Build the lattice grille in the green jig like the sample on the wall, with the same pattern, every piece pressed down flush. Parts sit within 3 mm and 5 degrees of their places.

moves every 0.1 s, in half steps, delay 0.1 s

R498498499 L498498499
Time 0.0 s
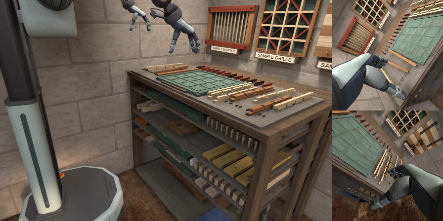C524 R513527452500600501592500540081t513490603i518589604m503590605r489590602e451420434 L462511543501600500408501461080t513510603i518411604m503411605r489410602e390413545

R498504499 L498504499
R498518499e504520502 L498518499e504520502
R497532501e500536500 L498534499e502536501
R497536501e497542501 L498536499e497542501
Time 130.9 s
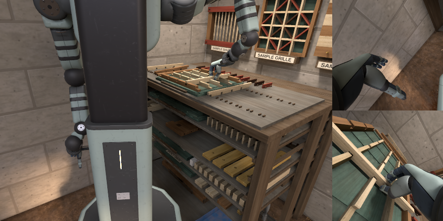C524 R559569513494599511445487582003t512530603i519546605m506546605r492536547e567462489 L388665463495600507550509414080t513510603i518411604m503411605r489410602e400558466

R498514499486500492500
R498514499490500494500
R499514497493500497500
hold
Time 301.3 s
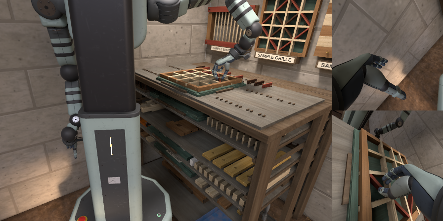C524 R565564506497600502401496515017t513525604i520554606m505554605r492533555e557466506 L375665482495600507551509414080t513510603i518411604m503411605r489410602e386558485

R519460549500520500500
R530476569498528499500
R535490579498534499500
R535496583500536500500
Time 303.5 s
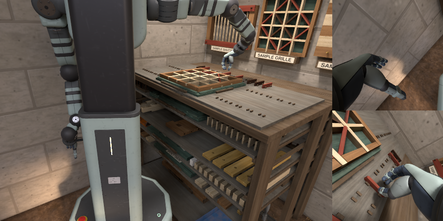C524 R591566563500600500442500582017t512525604i520554606m505554605r492533555e562485502 L375665482495600507551509414080t513510603i518411604m503411605r489410602e387558484

hold
R497504497501502498500
R497512497503502499500
R497522497503500499500
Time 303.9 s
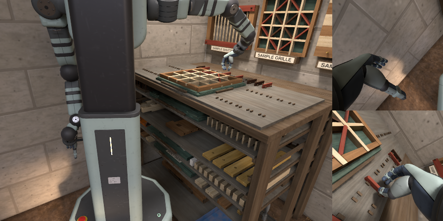C524 R591567563500600500443500582017t512525604i520554606m505554605r492533555e562485502 L375665482495600507551509414080t513510603i518411604m503411605r489410602e387558484

R497528497t500501500i500497500m500498500
R497526497t500505500i500494500m500495500
R497518497i500494500m500495500
R499508497t500504500i500494500m500495500
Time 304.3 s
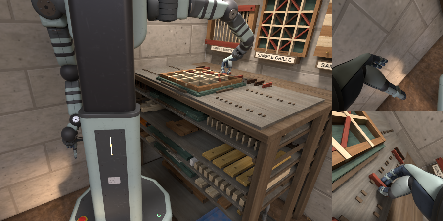C524 R591572563501600501443500582011t513527604i520550606m505551605r492533555e562489502 L375665482495600507551509414080t513510603i518411604m503411605r489410602e387558484

Rt500504500i500493500m500495500
Rt500499500m500495500
Rt500502499i499496498m500499499
Rt501510497i498494498m500497498r500500499
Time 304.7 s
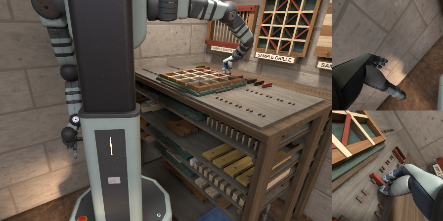C524 R591573563501600501443500582006t513528605i521546607m505546606r492533555e562491502 L375665482495600507551509414080t513510603i518411604m503411605r489410602e387558484

R497498497t502518493i497492496m500495496r500500497
Rt502522491i497491495m500493496
R497494497
R497486497i498489495r500500498
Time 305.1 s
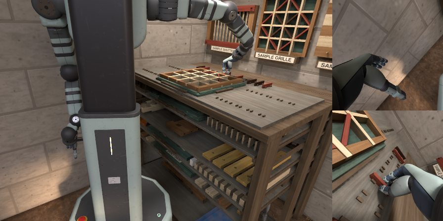C524 R591573563501600501443500582003t512530604i520545606m506546604r492534553e562491502 L375665482495600507551509414080t513510603i518411604m503411605r489410602e387558484

R496474498t502519493r500500498
R497458497m499492496r500500498
R494446493
R477446482500494500500t503519492i496490496r500500498
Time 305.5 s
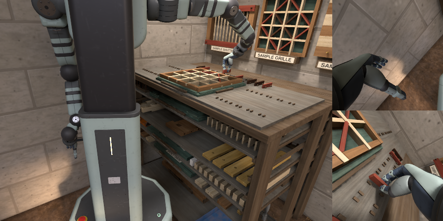C524 R591567563501600501443500582003t512530604i522544606m506547605r492534551e562486502 L375665482495600507551509414080t513510603i518411604m503411605r489410602e387558484

R461450469499488502500
R443460455497482503500e490428492
R428476444496478505500t504519492r500501499e484432496
R419488439495476507500
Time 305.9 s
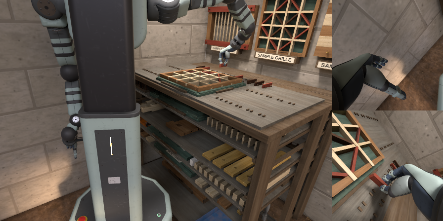C524 R580558557499600500434499575003t512531604i521545606m506547605r492534549e561471501 L375665482495600507551509414080t513510603i518411604m503411605r489410602e386558485

R415494439495474507500
R414498441495474507500i497489495r500501499
R414498441495474507500
R414498441493474506500
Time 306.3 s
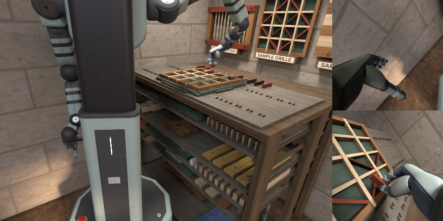C524 R561557544495600496421498561002t512531604i521545606m506547605r492535548e555459504 L375665482495600507551509414080t513510603i518411604m503411605r489410602e387558484

R414498441494474504500
R413498443494474504500
R413498443494474504500
R413500443493474506500
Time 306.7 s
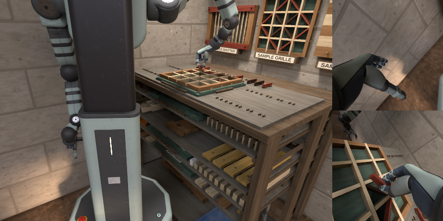C524 R542557532493599491410498544002t512531604i521545606m506547605r492535547e546451511 L375665482495600507551509414080t513510603i518411604m503411605r489410602e387558484

R415500444494476504500
R421500446494476504500
R425500450494478504500e464492524
R438502457495482502500
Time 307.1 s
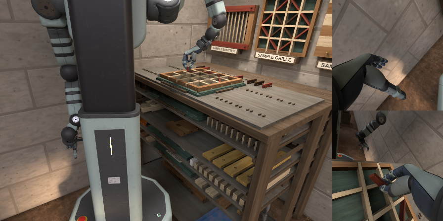C524 R524558520492598485404496526002t512531604i521545606m506547605r492535547e536448519 L375665482495600507551509414080t513510603i518411604m503411605r489410602e387558484

R453508468496486500500t505519493r500501499
R470512479497490501500
R485514489
R495510496
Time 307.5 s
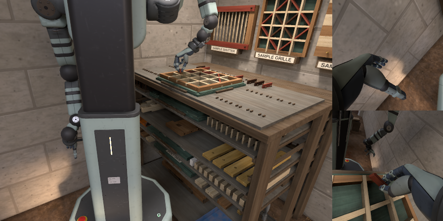C524 R515560514493598481402496517003t513531604i521545606m506547605r492536547e531448523 L375665482495600507551508414080t513510603i518411604m503411605r489410602e387558485

R499504497
R499500497500500500500
hold
hold
hold
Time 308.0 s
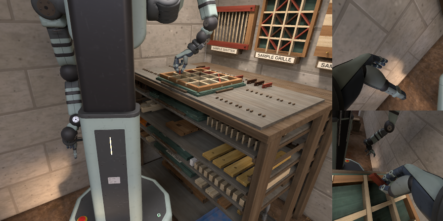C524 R515561513493598481402496517003t513531604i521545606m506547605r492536547e532450524 L375665482495600507551509414080t513510603i518411604m503411605r489410602e386558485

R500500500
hold
R501500498
hold
hold
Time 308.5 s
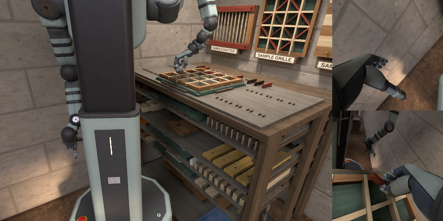C524 R515561514493598481402496517003t513531604i521545606m506547605r492536547e532450524 L375665482495600507551509414080t513510603i518411604m503411605r489410602e386558485

R500504500500504500500
R501512503503506499500
R501514503503504499500
R500512500t505520492i496490496
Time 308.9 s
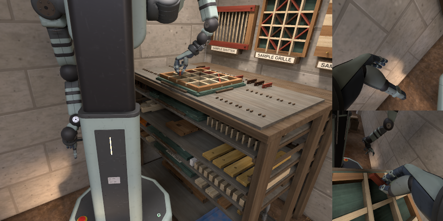C524 R515563514492598482402496520003t513531604i521545606m506547605r492536547e533451524 L375665482495600507551509414080t513510603i518411604m503411605r489410602e386558485

R500508504503500499500
R502504512510500497500
R500502504519502497500
R500504496525504497500t503519492i498488495
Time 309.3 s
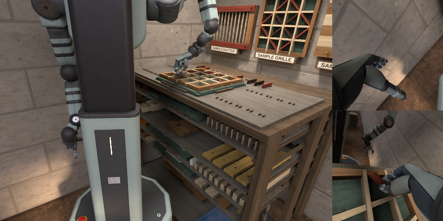C524 R516565516493599487402496520003t515531604i519546606m506547605r492536547e535453524 L375665482495600507551509414080t513510603i518411604m503411605r489410602e386558485

R498504495521504496500
R495504496515506495500
R493502497510506496500
R494500498508506497500
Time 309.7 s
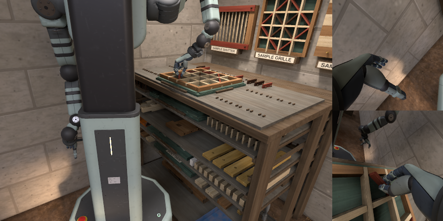C524 R515566516496600501403496523003t515531604i519546606m506547605r492536547e538454521 L375665482495600507551509414080t513510603i518411604m503411605r489410602e386558485

R495502496507504499500
hold
R498504495
R498504495t502519492i499490496
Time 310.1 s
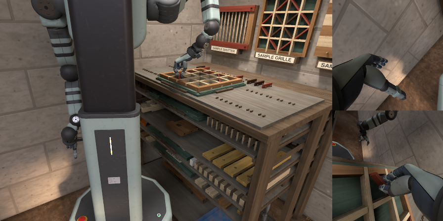C524 R515566515497600505403496525003t514531604i519545606m506547605r492536547e540454520 L375665482495600507551509414080t513510603i518411604m503411605r489410602e387558485

R500504496498498499500
hold
R498500495
hold
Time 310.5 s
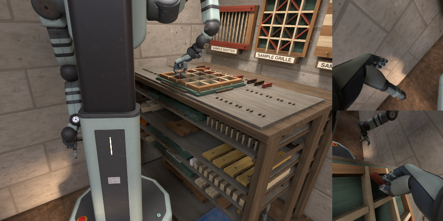C524 R515567515498600505403496524003t514530604i521545606m506547605r492536547e540455520 L375665482495600507551509414080t513510603i518411604m503411605r489410602e387558485

Rt502524489i497489496m498490495
R497502497497498501500t504534480i495483492m498484491r500500501
R497506497t505537477i494482491m498482490
R497514497496498498500t506537476i494481490m499483490
R496522498494498498500
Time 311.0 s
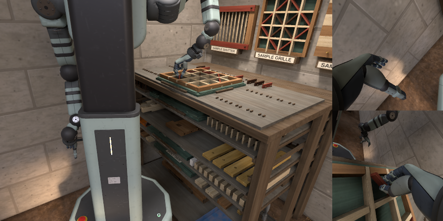C524 R515567515497600503403496523002t513531604i520545606m505546605r492536547e540455521 L375665482495600507551509414080t513510603i518411604m503411605r489410602e387558485

R498526499r500500499
R499526497
R499520497
Rt506537477i494480489m498484490
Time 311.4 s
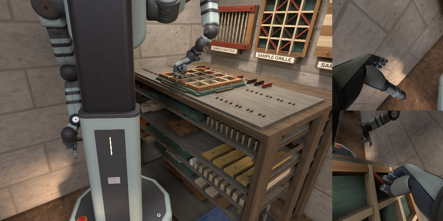C524 R515571515497600501403497523001t513531604i521544605m505545604r492536547e540458522 L375665482495600507551509414080t513510603i518411604m503411605r489410602e387558485

R501512498499500497500
hold
hold
R502506496
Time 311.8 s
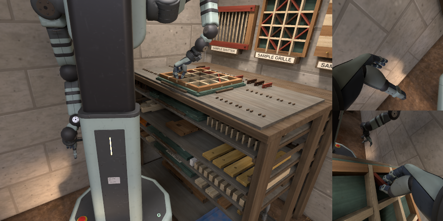C524 R515571515498600501403498523001t513530604i520544605m506545603r492536546e540458522 L375665482495600507551509414080t513510603i518411604m503411605r489410602e387558485

R502500496t504530486i496485493m498488494
Rt501511496i499495498m499496498
R502502496t500499500i500500499m499500500
Ri500501500
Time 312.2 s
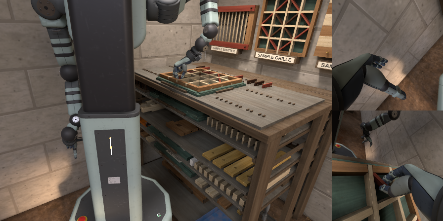C524 R515571515498600501403498522003t513529604i520544606m507545604r492536546e540458522 L375665482495600507551508414080t513510603i518411604m503411605r489410602e386558485

Rm500500499
Rt500500499i499500500m500500499
Rt500498499i499502499m500502499
Rt500495500i500508499m500506500r500499503
Ri500509499m500508501r500498505
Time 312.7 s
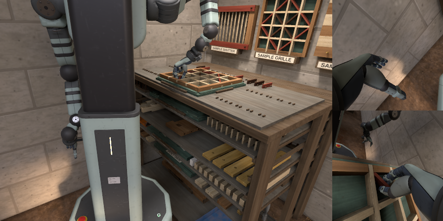C524 R515571515498600501403498523007t513528604i520547605m506548603r492536546e540458522 L375665482495600507551509414080t513510603i518411604m503411605r489410602e386558485

Rt500498501i500506500r500498506
R496496498i500501500m499506502r500499505
R496486500t500501500i500499501m499505502r500500504
R497474501
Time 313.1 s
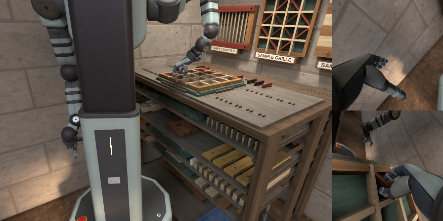C524 R515571514498600501403498523018t512524605i520555605m506554604r492534553e540458522 L375665482495600507551509414080t513510603i518411604m503411605r489410602e386558485

R498458499
R502446505500502500500m500499500
R518450531503510499500m500497500
R534464559505516498500m500497500
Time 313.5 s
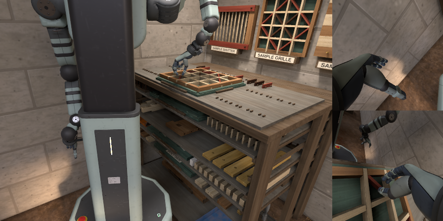C524 R516562516498600501403498523018t512525604i520554606m505557606r492534555e535449520 L375665482495600507551509414080t513510603i518411604m503411605r489410602e386558485

R548480578505520498500m500498500
R552492588505522498500
R553498591505522498500
R552498590506522496500
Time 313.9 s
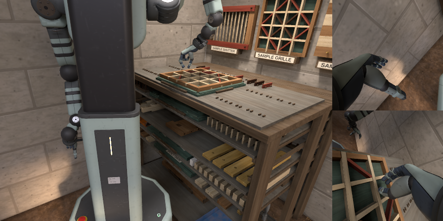C524 R525557532500600504407499537016t512525604i520554606m505554605r492534555e535445517 L375665482495600507551509414080t513510603i518411604m503411605r489410602e386558485

R552498590506524496500
R552498590508524497500
R552500590507522494500
R552500590507522494500
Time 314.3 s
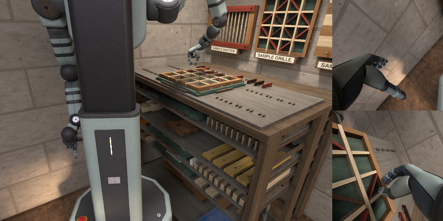C524 R538557553504600508415499553016t512525604i520554606m505554605r492534555e540449517 L375665482495600507551509414080t513510603i518411604m503411605r489410602e386558485

R549498591506522496500
R549498591506522496500
R551498592505524493500
R549500591505524493500
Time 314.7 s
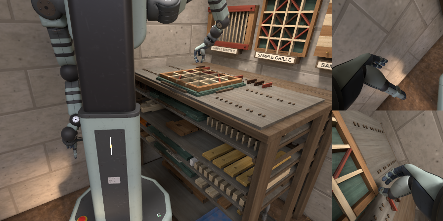C524 R550557574508599511425499566016t512525604i520554606m505554605r492534555e543457519 L375665482495600507551509414080t513510603i518411604m503411605r489410602e386558485

R547506586505520493500
R544512578505518493500
R534522564504516495500
R524530547503512497500
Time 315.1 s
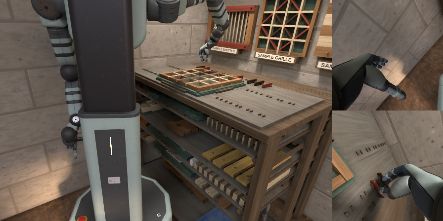C524 R561559593515598512437500578016t512525604i520554606m505554605r492534555e544468524 L375665482495600507551509414080t513510603i518411604m503411605r489410602e386558485

R512530524
R503524510501502498500
R499512502
hold
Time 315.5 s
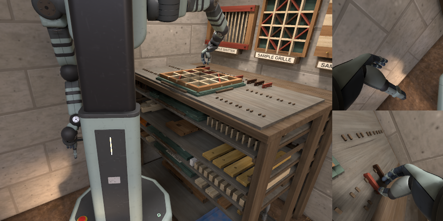C524 R565565600517598511442500581016t512525604i520554606m505554605r492534555e544479526 L375665482495600507551509414080t513510603i518411604m503411605r489410602e386558485

hold
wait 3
R497496497
hold
hold
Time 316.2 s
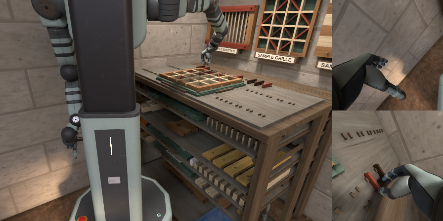C524 R565566600517598512442500581016t512525604i520554606m505554605r492534555e544480527 L375665482495600507551509414080t513510603i518411604m503411605r489410602e386558485

hold
R496504498
R494514500503500499500
R494522500
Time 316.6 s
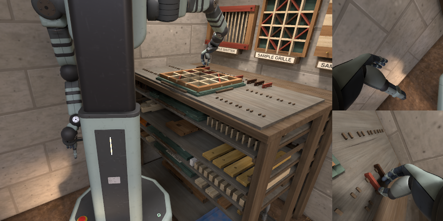C524 R565567600517598512442500581016t512525604i520554606m505554605r492534555e544480527 L375665482495600507551509414080t513510603i518411604m503411605r489410602e386558485

R494528498t500501500i500497500m500498500
R498526499t500504500i500494500m500495500
R499518497i500494500m500495500
R499508497t500504500i500493499m500494499
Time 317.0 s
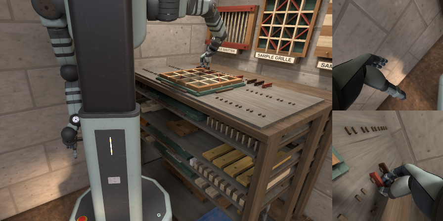C524 R565573601517598513442500581011t513527604i520550606m505551606r492534555e544485527 L375665482495600507551509414080t513510603i518411604m503411605r489410602e386558485

Rt500504500i500493499m500494499
R497496497t500499500i500499500m500495500
Rt500501500i499499500m500501500
Rt501509497i498495498m500498498
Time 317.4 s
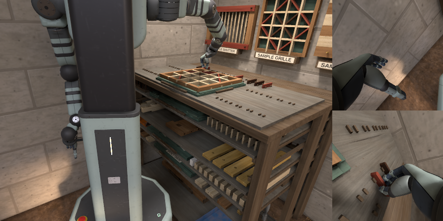C524 R565573601517598513442500581006t512527605i520546606m505546606r492534555e544486527 L375665482495600507551509414080t513510603i518411604m503411605r489410602e386558485

Rt502517494i498492496m500495496r500500497
R499496497t502520492i498489496m499492496
R499488497
R499476497i498489496r500500498
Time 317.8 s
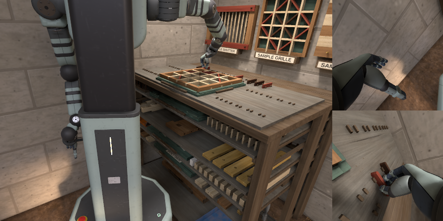C524 R565573601517598513442500581003t513530604i520546606m505546604r492534552e544486527 L375665482495600507551509414080t513510603i518411604m503411605r489410602e386558485

R497460497i497489495m500492496r500500498
R494448493r500500498
R484444476499492502500
R471446456497484503500i497491496r500500498
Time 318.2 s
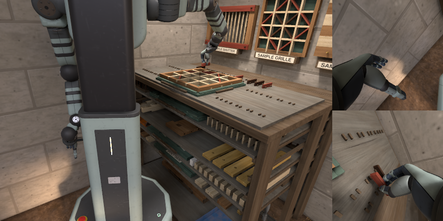C524 R564564600517598513441499581003t512530604i520545605m505546605r492534550e544479527 L375665482495600507551509414080t513510603i518411604m503411605r489410602e386558485

R456460434496476505500
R446478422497472507500
R444490416495470507500i498489495r500501498
R441496417495468507500e495464485
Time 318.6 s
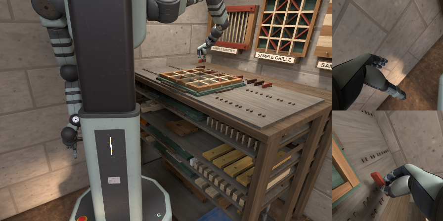C524 R553558586510599513427498568003t512530604i519545606m505546605r492534549e543464523 L375665482495600507551509414080t513510603i518411604m503411605r489410602e386558485

R439498417495468507500e495468487
R441498417493470506500
R443496418493470506500
R440496419493468506500
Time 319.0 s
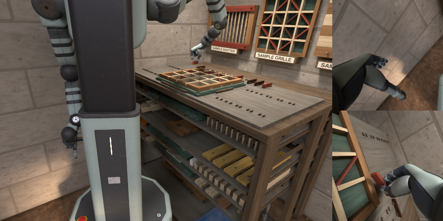C524 R540558568503599511413497549003t512530604i519545605m505546605r492535547e541456520 L375665482495600507551509414080t513510603i518411604m503411605r489410602e386558485

R440498419493468506500
R442500420494470504500
R446500426492472503500
R451500435492474503500
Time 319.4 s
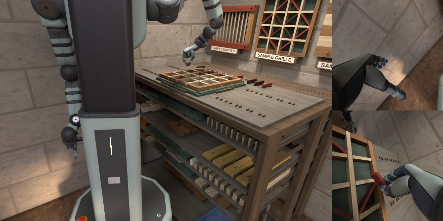C524 R527558550498600506404496527003t512530604i519545605m505546605r492535547e536451521 L375665482495600507551509414080t513510603i518411604m503411605r489410602e386558485

R461506447495480502500
R471510460497484503500
R484514476497490501500
R494514489
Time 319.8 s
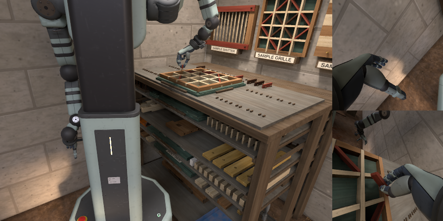C524 R519559540495600502401495513003t512530604i519545605m505546605r492535547e531450524 L375665482495600507551509414080t513510603i518411604m503411605r489410602e386558485

R497508497
hold
hold
hold
R501504498498504499500
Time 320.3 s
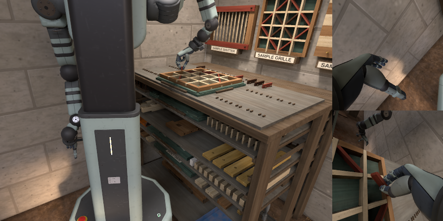C524 R519561539495600502401495513003t512530604i519545605m505546605r492535547e531452526 L375665482495600507551509414080t513510603i518411604m503411605r489410602e386558485

R504510500499506497500
R503514499i499490496r499501500
R500512500
R500508504504500500500
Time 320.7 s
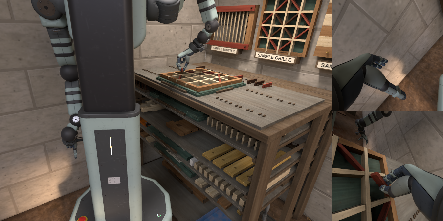C524 R520564539496600501401496515003t512530604i520545605m505546605r491536547e532453526 L375665482495600507551509414080t513510603i518411604m503411605r489410602e386558485

R501504509509500499500
R498504504519502497500
R497504497526504495500
R495504496521504496500
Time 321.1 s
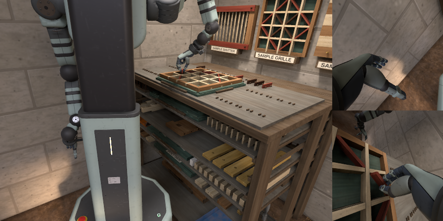C524 R520565541498599511401496516003t513530604i521545605m505546605r491536547e533455526 L375665482495600507551509414080t513510603i518411604m503411605r489410602e386558485

R494502498514506497500
R494502498510506496500
R493500497510506496500
R495502496
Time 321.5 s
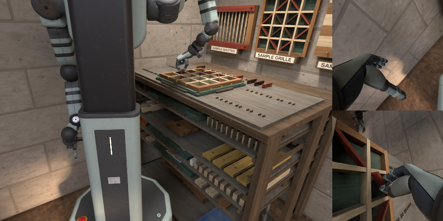C524 R519566541502598522402497520003t513530604i521545605m505546605r491536547e535455525 L375665482495600507551509414080t513510603i518411604m503411605r489410602e386558485

hold
R499502497
R500504496500498500500
hold
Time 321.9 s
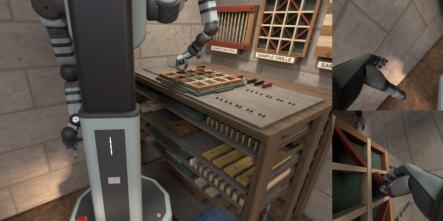C524 R519566540502597524402497521003t512530604i521545605m505546605r491536547e535455524 L375665482495600507551509414080t513510603i518411604m503411605r489410602e386558485

hold
hold
R500504496497498501500t504527487i496486493m499487493
R500508496495496502500t506535479i495481490m499483489
R500516496495496502500t506536478i494481490
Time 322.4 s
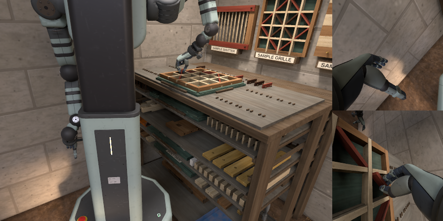C524 R519567540502597524402497520002t512530604i521545605m506546604r491536547e536455525 L375665482495600507551509414080t513510603i518411604m503411605r489410602e387558485

R500522496496498500500t506537478i494481490m497483489
R499524497496500500500i495480489m498483490
R499524497
R500516496
